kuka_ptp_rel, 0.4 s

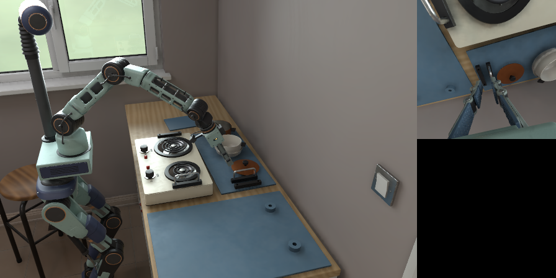R joints 27 42 -3 76 23 41 -45, 678 -280 147, 46 1 -89, -3 100 0, 24. Torso joints 353. Base. Camera 268 -1572 1009, 21 84 -49, 97 -25 0

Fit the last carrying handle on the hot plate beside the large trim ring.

PTP_REL {A1 -4.57, A2 12.62, A3 -1.74, A4 -18.75, A5 -2.03, A6 4.92, A7 7.40}
